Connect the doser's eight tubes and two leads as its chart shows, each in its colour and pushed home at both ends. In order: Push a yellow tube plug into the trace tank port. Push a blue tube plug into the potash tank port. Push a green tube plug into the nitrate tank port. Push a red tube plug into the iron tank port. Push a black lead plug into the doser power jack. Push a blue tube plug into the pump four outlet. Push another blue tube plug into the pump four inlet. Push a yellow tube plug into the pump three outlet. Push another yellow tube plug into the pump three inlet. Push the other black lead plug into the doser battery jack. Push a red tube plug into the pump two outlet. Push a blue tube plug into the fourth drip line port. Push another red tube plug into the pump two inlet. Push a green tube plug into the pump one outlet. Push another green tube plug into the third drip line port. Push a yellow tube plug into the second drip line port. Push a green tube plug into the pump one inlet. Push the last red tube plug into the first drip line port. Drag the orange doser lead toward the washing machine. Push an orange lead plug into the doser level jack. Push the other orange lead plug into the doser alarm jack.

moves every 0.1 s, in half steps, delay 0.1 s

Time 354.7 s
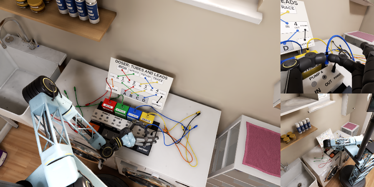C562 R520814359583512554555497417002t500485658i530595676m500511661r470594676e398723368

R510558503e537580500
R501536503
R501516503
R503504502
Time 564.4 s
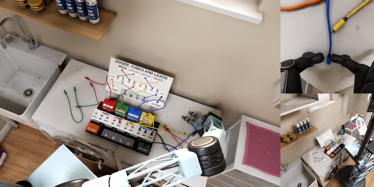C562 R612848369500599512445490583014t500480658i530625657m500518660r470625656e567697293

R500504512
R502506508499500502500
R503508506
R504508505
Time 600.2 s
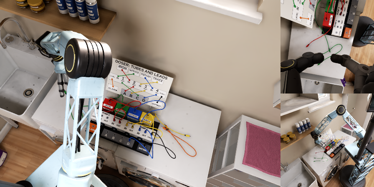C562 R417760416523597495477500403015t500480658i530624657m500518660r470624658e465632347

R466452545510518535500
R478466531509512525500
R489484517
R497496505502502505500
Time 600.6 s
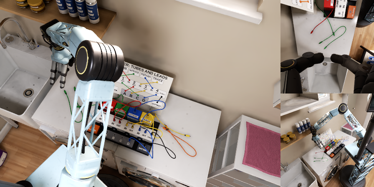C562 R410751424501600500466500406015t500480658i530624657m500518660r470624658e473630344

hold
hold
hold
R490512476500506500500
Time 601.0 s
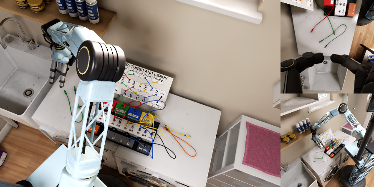C562 R410751424500600500466500406015t500480658i530624657m500518660r470624658e474630344

R477528451500514500500
R463540427499520502500
R455546413497522501500
R450556406497526501500
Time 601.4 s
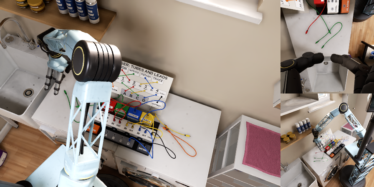C562 R404757413500600499456499410015t500480658i530624657m500518660r470624658e472628342

R444566407496528503500
R438582434498528503500
R439598470498528503500
R448610512496528503500
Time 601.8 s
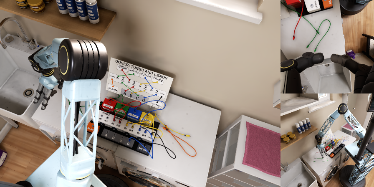C562 R392773397498600498438498421015t500480658i530624657m500518660r470624658e462626343

R465612542496528503500
R493608567499526502500
R514604578501526503500
R524600584501528503500
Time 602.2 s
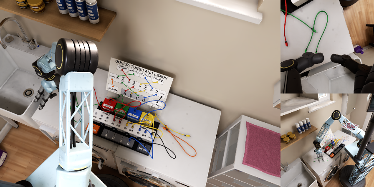C562 R386796407497600496424495435015t500480658i530624657m500518660r470624658e453643357

R528600586503528504500
R528598586503528504500
R528598586503528504500
R528598586503528504500
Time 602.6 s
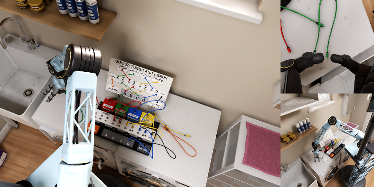C562 R391820426493600496411492455015t500480658i530624657m500518660r470624658e453668371

R527598579503526502500
R520594559502522501500
R513586539502518501500e485578519
R507570520503510502500e484554512
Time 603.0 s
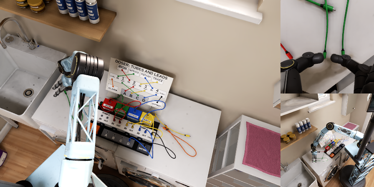C562 R395837438492600497405491469015t500480658i530624657m500518660r470624658e452685376

R505550507e489536508
R503524502e496516503
Re500502500
R500498500
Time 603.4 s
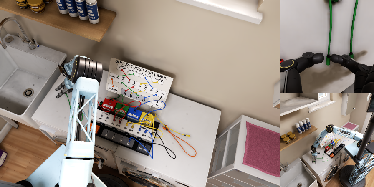C562 R396847440491600498404491472015t500480658i530624657m500518660r470624658e450694378

hold
hold
R496502503
R494504503
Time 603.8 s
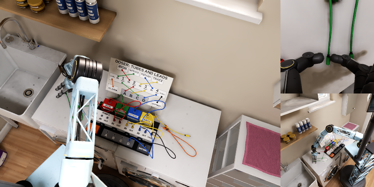C562 R396847440491600499404491472015t500480658i530624657m500518660r470624658e450694378

R491506504502500501500
R491506504
R493506505
R494506506
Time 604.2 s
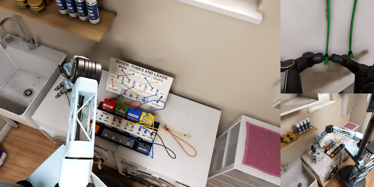C562 R394848441491600499404491472015t500480658i530624657m500518660r470624658e449695378

R497506505
R500506504
R500506504
R497508505
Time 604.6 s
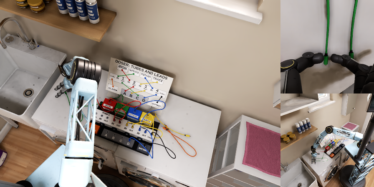C562 R393849442491600499404491472015t500480658i530624657m500518660r470624658e448697379

R497508505
R498508503
R501498498
R500498496
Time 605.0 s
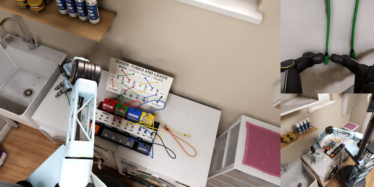C562 R393850443491600500404491472014t500481657i530624657m500518660r470624658e447699379

Rt500499501
hold
hold
hold
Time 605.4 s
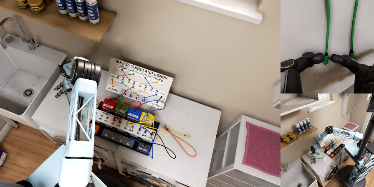C562 R393850443491600500404491472015t500480657i530624657m500518660r470624658e447699379

hold
R501498498t500501500m500498500
Rt500505500m500495500
hold
Rm500495500
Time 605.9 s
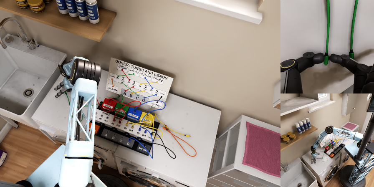C562 R393850443491600500404491472010t500482658i530624657m500515660r470624658e448698379

Rt500504500m500495500
Rt500501499m500496498
Ri500497503m500496497r500499501
Rt500503498i500495505m500494497r500498502
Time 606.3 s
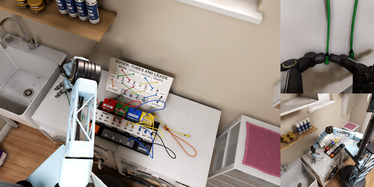C562 R393850443491600500404491472005t500484658i530624657m500513660r470624658e448698379

Ri500494505m500495498r500497502
R500496500i500497503
R500492500m500495498r500498501
R500486500t500504498i500497502m500494497r500495504
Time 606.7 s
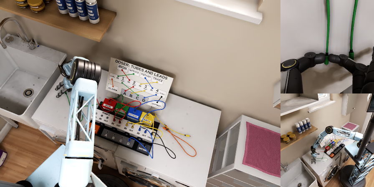C562 R393849443491600500404491472004t500484658i530619662m500512660r470620661e448698379

R502480501t500505498i500498501m500493497r500494504
R502476501t500505497i500498502m500492496r500494504
R500478500t500506497i500495503m500491496r500496503
R501486498
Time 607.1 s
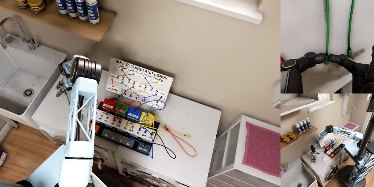C562 R393845443491600500404491472004t500485658i530617663m500512660r470614665e448695378

Rt500507496i500497502m500490494r500497502
Rt500508496i500497502m500489494r500497502
Ri500497502m500488493r500497502
R498494499
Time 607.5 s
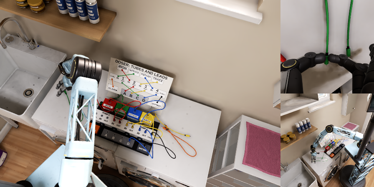C562 R393844443491600500404491472004t500485658i530611667m500512660r470611667e449694378

R498470499498496499500t500509494i500497502m500486492r500497502
R500440496492490498500
R500414479482478492500t500510494i500497502m500485491r500497502
R498404458472466489500
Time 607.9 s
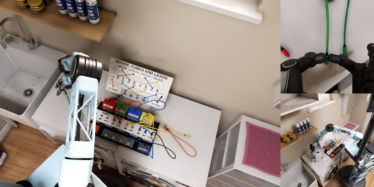C562 R393836442492600496406491467003t500485658i530608669m500512660r470608669e450690378

R497400439466456483500t500511493i500497502m500483490r500497502
R502402426462454479500e462464490
R508406415464452473500t500512493i500497502m500482489r500497502
R514414409465452472500
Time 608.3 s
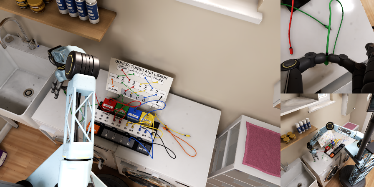C562 R394813426513595472422492438003t500485658i530605672m500512660r470605672e445679375

R520418406467452468500t500513492i500497502m500481488r500497502
R524420403469452465500
R523420401473452462500i500498501m500479487r500498501
R526424400477454460500t500514491m500478486
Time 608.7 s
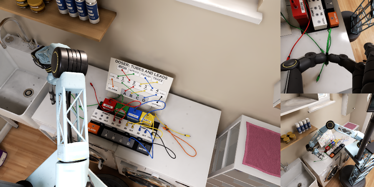C562 R399798408541584464442493419003t500485658i530602673m500512660r470602673e438671371

R544438405482454458500
R566460413485452457500t500515490i500498501m500477485r500497501
R592494432488452456500i500497501
R610524451490452456500i500496502m500476484r500496502
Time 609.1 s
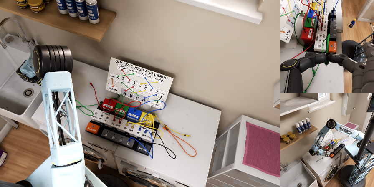C562 R411787390573564476472496404003t500485658i530600674m500512660r470599674e427659365

R616542464495454456500
R617546467499452456500i500496501r500497501
R619548475504452456500
R617552483508452456500
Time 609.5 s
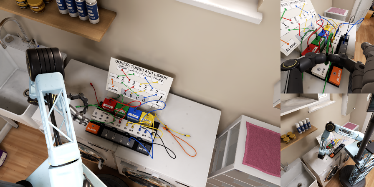C562 R435795383592538503504498400003t500485658i530595676m500512661r470595676e419663365

R593562492510456462500
R570568498510460466500
R550576500510466474500
R532590500507478483500
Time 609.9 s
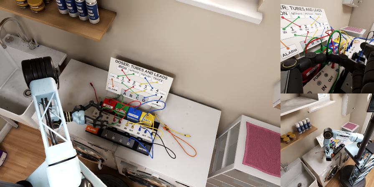C562 R453808383594512532533500406003t500485658i530594676m500512661r470595676e407682368

R515592502504488493500
R508576502
R508550502500498500500
R507524499
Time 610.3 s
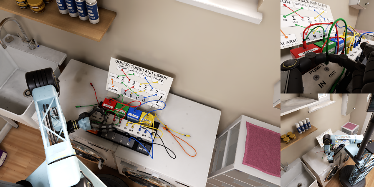C562 R457824384592506540540500408003t500485658i530594676m500512661r470595676e402705370

hold
hold
hold
hold
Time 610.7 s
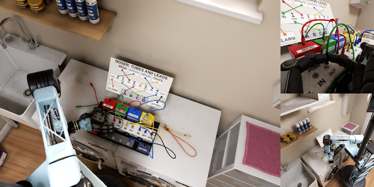C562 R457826384592506540540500408003t500485658i530594676m500512661r470595676e402708370

hold
hold
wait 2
R503502499
R507506499
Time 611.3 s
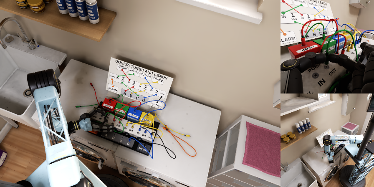C562 R457826384592507540540500408003t500485658i530594676m500512661r470595676e402707370

R507508499
R503508499
R502508501
R503508502
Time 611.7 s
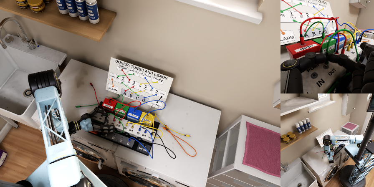C562 R458828384592507540540500408003t500485658i530594676m500512661r470595676e402709371

R503510502
R498510499
R497510498
R497510498
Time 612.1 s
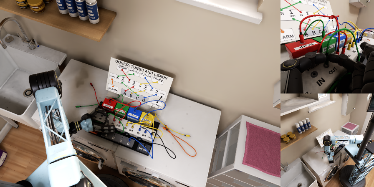C562 R458830384592506540540500408003t500485658i530594676m500512661r470595676e402711371

R497512498
R497514498
R497514498
R498516499
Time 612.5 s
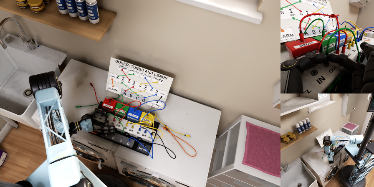C562 R458830384592506540540500408003t500485658i530594676m500512661r470595676e402712371

hold
R498510499
hold
hold
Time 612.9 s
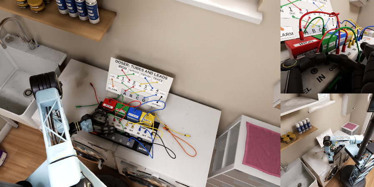C562 R458832384592507540540500408003t500485658i530594676m500512661r470595676e402713371

R500500500
hold
hold
hold
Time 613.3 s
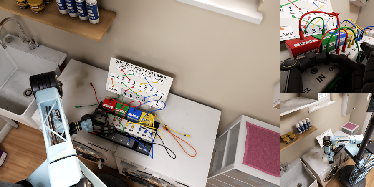C562 R458831384592507540540500408003t500485658i530594676m500512661r470595676e402712371

R500500500500500500500
hold
hold
hold
Rt500511493m500482489
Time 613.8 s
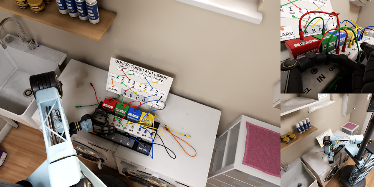C562 R458831384592507540540500408004t500485658i530594676m500512661r470595676e402712371

Rt500503498m500494497
Rt500499500m500500501
Rm500501500
Rt500499500m500501500
Rt500498500m500502500
Rt500496500i500504498m500504500r500504498
Rt500493500i500513494m500508499r500513493
Ri500520489r500520489
Rt500497500i500516490m500504500r500520488
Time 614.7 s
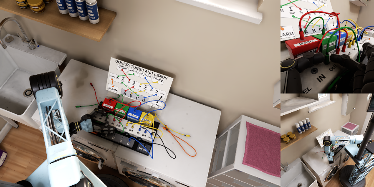C562 R458831384591507540540500408015t500480658i530603672m500518660r470603672e402712371

Ri500514490m500501500r500515489
Ri500510492r500509492
Ri500509493r500506495
Ri500505496r500504497
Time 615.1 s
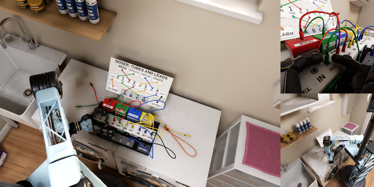C562 R458831384592507540540500408019t500478658i530620660m500520660r470621659e402712371

R497500498i500503498
R484500491
R468494484501500498500
R454474479
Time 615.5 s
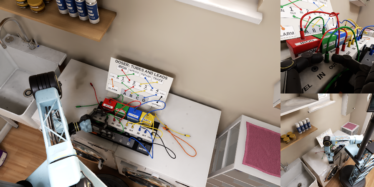C562 R456831383591507540540500408019t500478658i530624657m500520660r470624657e402712370

R448446478500500500500
R452416480498500503500
R450402486495502509500
R427424503494504515500
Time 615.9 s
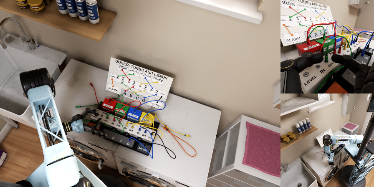C562 R444816379591511540540500408019t500478658i530624657m500520660r470624657e397696367

R400456520492504518500t500502500m500498500
R383486529491504520500t500502499i500499501m500497499
R378500530490504522500t500504498i500495504m500494497r500497503
R375506531492504523500t500500499i500500499m500499499r500500499
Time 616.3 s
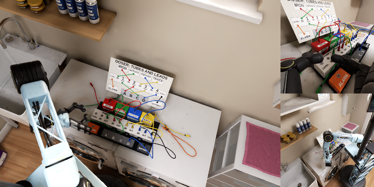C562 R424811383590524537538500408016t500479658i530624658m500518660r470624657e397685364

R375506531492502523500t500502499i500499501m500497499r500499501
R375508531492502523500t500499501i500504497m500502502r500502498
R375506531491502525500
R376506529491502525500i500501499
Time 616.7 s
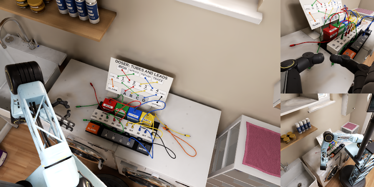C562 R398812389585541532536500407013t500480657i530625657m500517659r470624658e394683362

R379506529492500523500r500503497
R388508529493500521500
R401506525494502519500
R422504521495500518500
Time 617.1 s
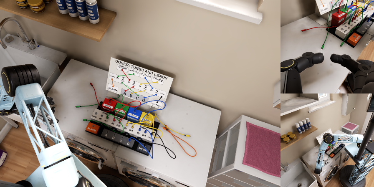C562 R373813394579555528534499406015t500480658i530625657m500518660r470622659e390685361

R444504515497500514500
R473504508
R492502502
hold
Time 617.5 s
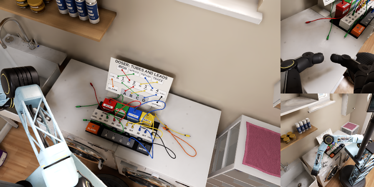C562 R363814397575561526533499406015t500480658i530625657m500518660r470622659e388688361

hold
R528500495497508505500
R556500490492518510500
R587498487490526513500
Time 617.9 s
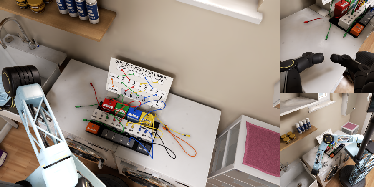C562 R366814396574563523530499405015t500480658i530625657m500518660r470622659e390687361

R605500480489532517500
R613500478489536519500
R620500477488540521500e622450524
R625498478489540524500e598426502
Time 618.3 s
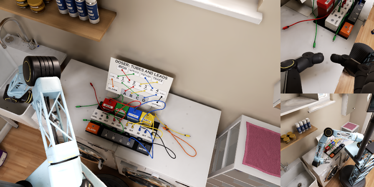C562 R388815392569573502509495401015t500480658i530625657m500518660r470622659e410679368

R623498477491540525500e582416488
R618504477494540524500e600438494
R617516478495540525500e626466504
R594552484496536523500
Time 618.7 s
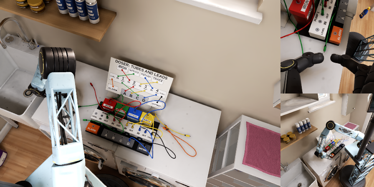C562 R412816386553583481482489402015t500480658i530625657m500518660r470622659e430665368

R555588492496530519500
R521606496498518512500
R505598498
R501576498
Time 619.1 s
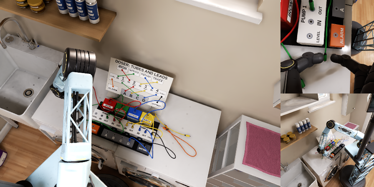C562 R422834384539587471467484407015t500480658i530625657m500518660r470622659e447673373

R501554498
R500530500502500501500
R500512500
hold
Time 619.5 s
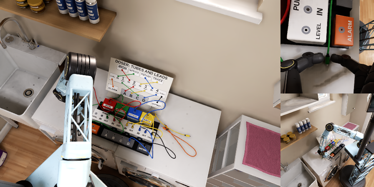C562 R422844384539588471466484407015t500480658i530625657m500518660r470622659e445683376

hold
hold
R499500497
R497502494500498500500
R494506494
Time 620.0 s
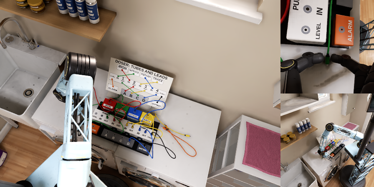C562 R422844384539588471467484407015t500480658i530625657m500518660r470622659e445683376

R496508495
R497508496
R499508497
R498508499
